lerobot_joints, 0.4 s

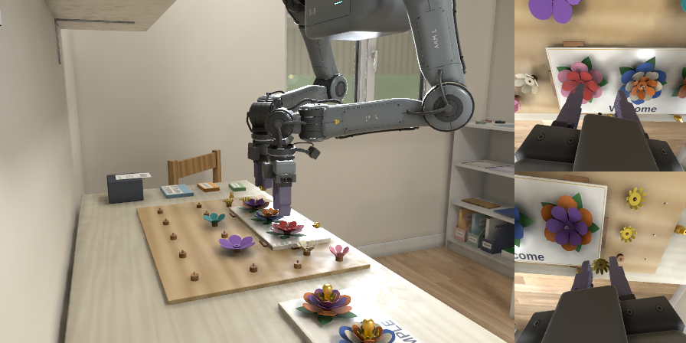R joints -33 14 -14 119 -34 -83 38, 196 -171 84, 0 0 -100, 28 -96 0, 29. L joints -16 13 -40 109 10 -89 22, 244 75 80, -1 0 -100, -18 -98 0, 50. Torso joints 715. Base. Camera 657 1014 381, -34 -92 -20, -94 35 -1
{"right_j1.pos": -32.8, "right_j2.pos": 14.3, "right_j3.pos": -14.0, "right_j4.pos": 119.2, "right_j5.pos": -34.3, "right_j6.pos": -82.6, "right_j7.pos": 37.5, "right_grip.pos": 31, "left_j1.pos": -16.2, "left_j2.pos": 13.4, "left_j3.pos": -40.1, "left_j4.pos": 109.3, "left_j5.pos": 9.8, "left_j6.pos": -88.6, "left_j7.pos": 21.7, "left_grip.pos": 53, "t1.pos": 714.7, "forward.pos": 0.0, "left.pos": 0.0, "turn_left.pos": 0.0}

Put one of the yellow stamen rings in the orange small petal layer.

{"right_j1.pos": -18.2, "right_j2.pos": 13.9, "right_j3.pos": -33.6, "right_j4.pos": 110.9, "right_j5.pos": -27.5, "right_j6.pos": -87.9, "right_j7.pos": 46.3, "right_grip.pos": 31, "left_j1.pos": -27.9, "left_j2.pos": 9.2, "left_j3.pos": -16.9, "left_j4.pos": 114.7, "left_j5.pos": -2.2, "left_j6.pos": -85.5, "left_j7.pos": -2.6, "left_grip.pos": 53, "t1.pos": 714.8, "forward.pos": 0.0, "left.pos": 0.1, "turn_left.pos": 0.0}
